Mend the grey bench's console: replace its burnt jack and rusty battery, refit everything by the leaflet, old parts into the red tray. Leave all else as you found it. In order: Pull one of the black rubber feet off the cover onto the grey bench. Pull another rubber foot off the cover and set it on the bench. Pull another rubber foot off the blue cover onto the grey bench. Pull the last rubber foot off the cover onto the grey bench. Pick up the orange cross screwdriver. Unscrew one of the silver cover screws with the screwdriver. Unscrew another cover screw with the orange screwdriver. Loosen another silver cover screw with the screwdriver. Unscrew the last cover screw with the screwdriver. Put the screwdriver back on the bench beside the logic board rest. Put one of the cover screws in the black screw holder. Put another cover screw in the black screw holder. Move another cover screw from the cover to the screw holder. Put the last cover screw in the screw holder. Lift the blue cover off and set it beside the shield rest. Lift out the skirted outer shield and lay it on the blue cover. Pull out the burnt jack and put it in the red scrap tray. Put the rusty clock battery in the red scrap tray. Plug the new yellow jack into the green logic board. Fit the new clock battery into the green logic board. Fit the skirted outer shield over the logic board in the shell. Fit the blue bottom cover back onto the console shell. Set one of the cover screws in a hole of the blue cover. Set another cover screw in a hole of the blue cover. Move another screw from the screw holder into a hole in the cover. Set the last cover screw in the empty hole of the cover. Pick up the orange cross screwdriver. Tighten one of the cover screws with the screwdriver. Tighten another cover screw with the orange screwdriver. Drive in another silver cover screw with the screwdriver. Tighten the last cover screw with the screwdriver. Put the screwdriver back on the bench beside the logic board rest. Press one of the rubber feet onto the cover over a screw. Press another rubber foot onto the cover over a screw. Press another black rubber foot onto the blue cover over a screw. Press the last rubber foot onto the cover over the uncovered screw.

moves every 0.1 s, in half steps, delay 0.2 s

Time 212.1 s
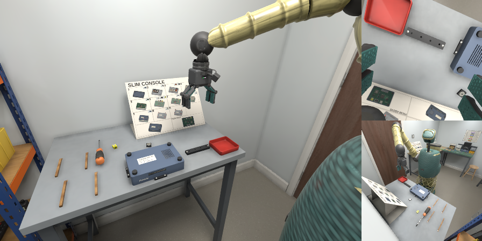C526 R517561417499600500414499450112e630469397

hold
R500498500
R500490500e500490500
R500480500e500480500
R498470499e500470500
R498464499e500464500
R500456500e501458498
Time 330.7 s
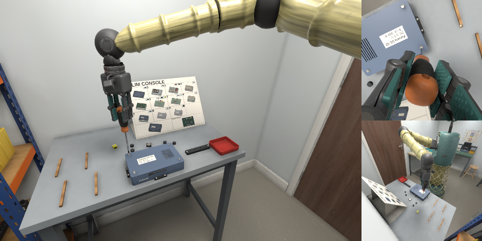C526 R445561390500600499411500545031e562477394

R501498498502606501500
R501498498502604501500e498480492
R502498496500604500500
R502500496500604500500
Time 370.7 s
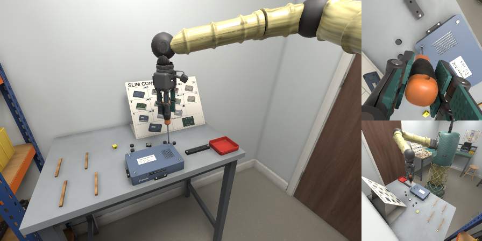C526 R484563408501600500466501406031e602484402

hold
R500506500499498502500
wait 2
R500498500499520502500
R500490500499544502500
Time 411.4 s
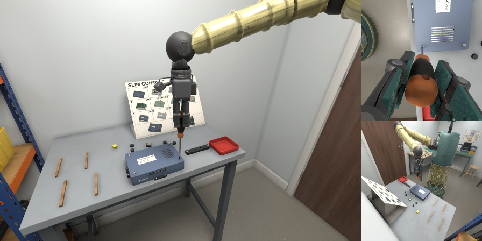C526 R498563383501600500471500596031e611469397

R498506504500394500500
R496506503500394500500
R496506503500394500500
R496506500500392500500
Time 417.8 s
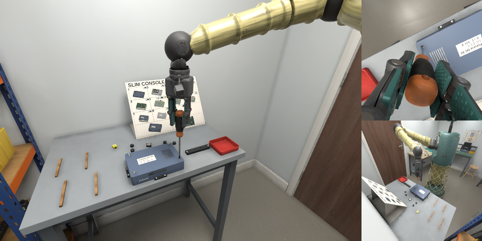C526 R497563384501600500401501512031e611474398

R498506499499394502500
R496506498499392502500
R497508496500392500500
R497508496500394500500
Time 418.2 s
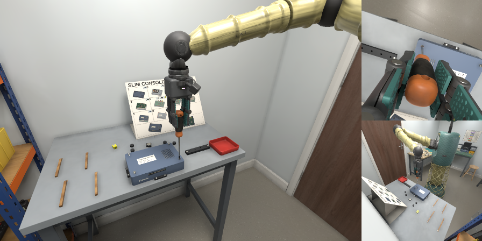C526 R497562384500600500421500439031e612476399

R499506497499394502500
R499506497499408502500
R498508499500448500500
R498508499500482500500
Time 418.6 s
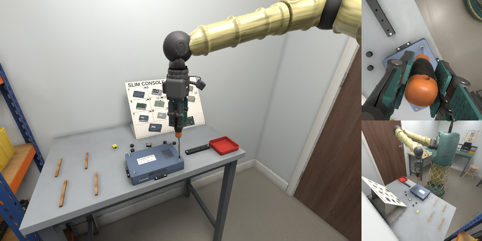C526 R496562383500600500483500402031e612478400

hold
hold
R501498503499520502500e508508502
R501490503499546502500
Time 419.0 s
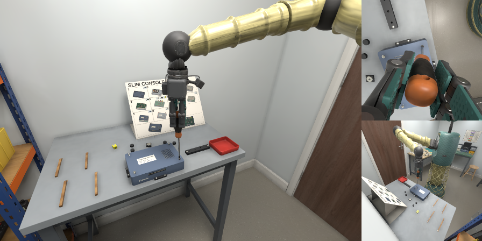C526 R496562383500600501490501401031e611478400

R501488503501572503500
R502492501502592501500
R502496501500602500500
R501498503500604500500
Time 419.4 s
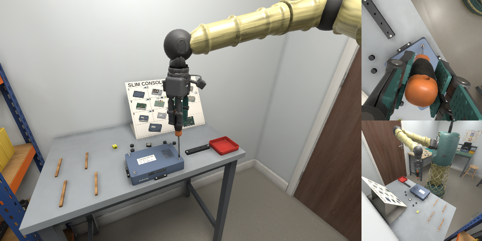C526 R497561383499600501443500418031e613477399

R501500503500606500500
R504498502502606501500
R504498500503604499500e499490497
R504498497500604500500
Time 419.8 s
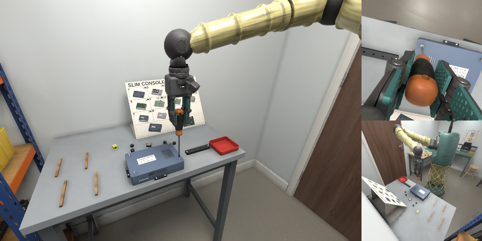C526 R497561384500600501402500482031e612474398

R503500499500604500500
R503498499500606500500
R504498497500604500500
R503498495502604501500
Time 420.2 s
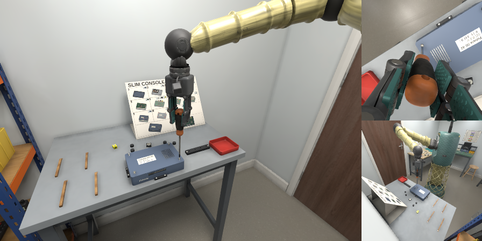C526 R498561384501600500417500556031e612471398

R503500495502604501500
R501498494500604500500
R500498496500604500500
R500498496500606500500e497484494
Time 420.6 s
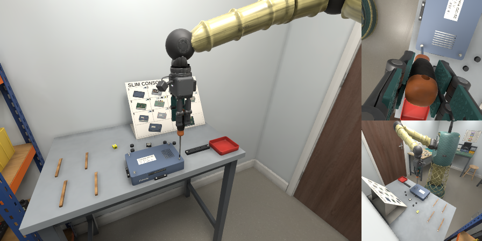C526 R498561383501600500480500598031e611467396

R500500496500606500500
R500498496502604501500
R498498495502604501500
R497498494500606500500
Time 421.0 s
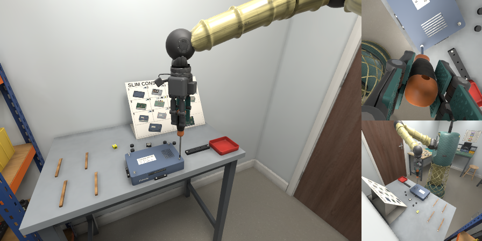C526 R498561383500600499555500583031e610462394

R496498495500606500500
R496500498500604500500e486476488
R496502498500604500500
R496508498500604500500
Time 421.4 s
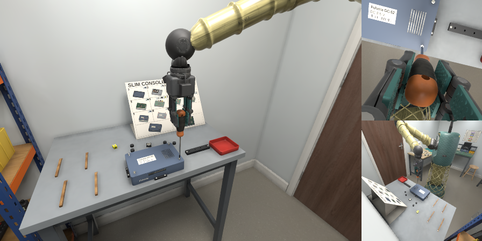C526 R498561382500600499598500520031e608456392

R496512498503600499500
R498510499501540498500
R501506498501456498500
R504506500498406499500
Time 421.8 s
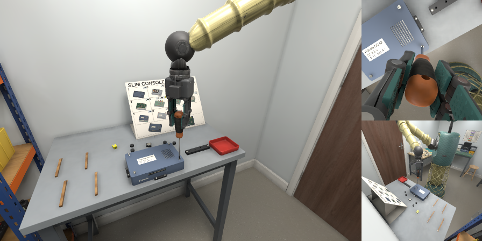C526 R497563382499600500591501459031e605452389

R505506503498394499500e520544522
R506506501498392499500
R504506502498394499500
R504506502499394497500
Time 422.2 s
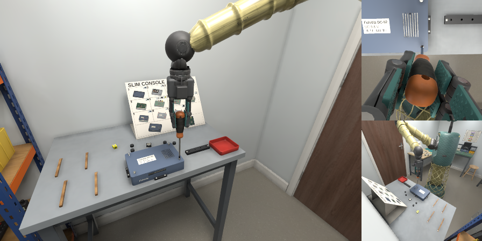C526 R498562382500600500595501532031e608458392

R503506504499394497500
R504506505500392500500
R503506504500392500500
R503506504501394498500
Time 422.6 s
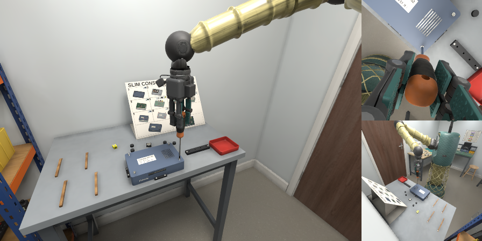C526 R498562383500600499545500589031e610464395

R500506504501394498500
R500506504501392498500
R500506504501392498500e502526510
R498506504501394498500
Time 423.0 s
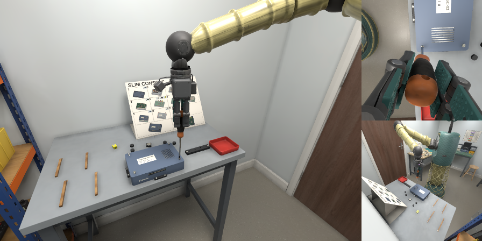C526 R498562383500600500469500595031e611468396

R497506505501394498500
R496506503500394500500
R496506503500392500500
R496506500500392500500
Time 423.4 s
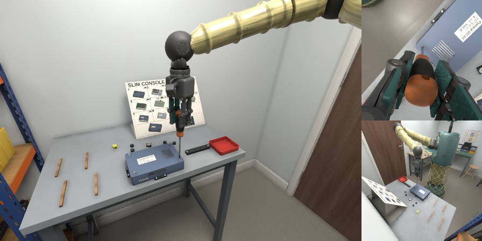C526 R498562384500600500412500547031e612472398

R496508500500394500500
R496506500500394500500
R497506501500394500500e505524507
R498506499499394502500
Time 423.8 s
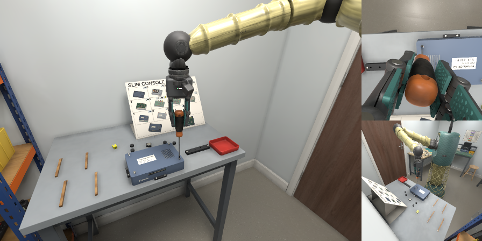C526 R497562384501600501404501471031e611474399

R498508499499394502500
R497508496500394500500
R498506495500394500500
R499506497500412500500
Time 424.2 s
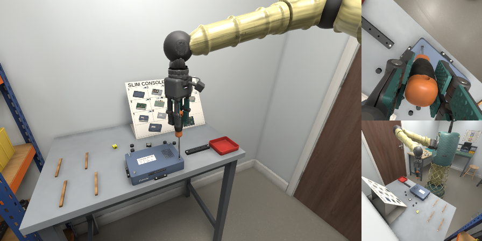C526 R496562383500600501452500412031e612477400

R500506500499452502500
R500506500
hold
R498506499500498500500
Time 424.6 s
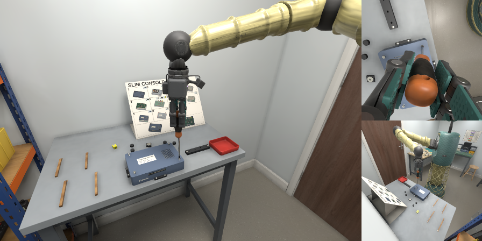C526 R496562383499600500489500401031e612479400

R500502500
R500494500
R500486500
R500482500
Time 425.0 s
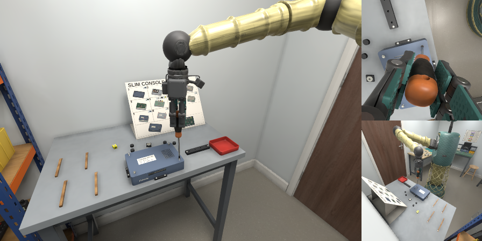C526 R496562383500600500490500401031e612478400

R494480499500506504500
R482474504502518510500
R460470511505528516500
R432476518506534519500
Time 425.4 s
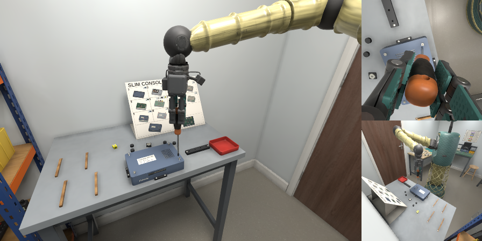C526 R495558383496600501484500401031e613477399

R405484525506534519500
R390492528506532519500e423490500
R382494530508530518500e415492498
R383498533509528516500
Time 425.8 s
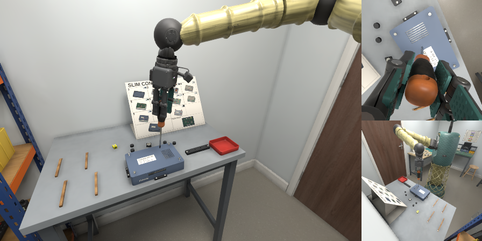C526 R476554388484598507460500408031e602474399

R381500532509526516500
R379502531510526515500
R382506530511526513500
R383510533513526514500
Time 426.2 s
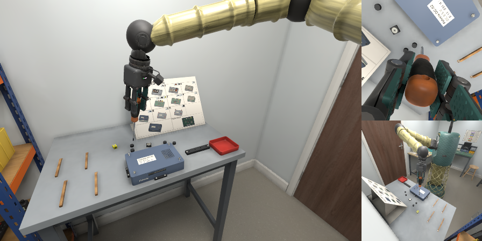C526 R451554396476596517442500418031e581472397

R383514533513526514500
R384516531513528514500
R384522531515532515500
R388530531519536515500e380524457
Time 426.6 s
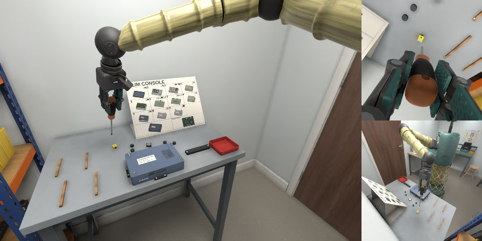C526 R426557403473592529427500432031e557473391

R407548525522538514500e387534456
R442568515521534511500
R473576508516524508500
R493570505
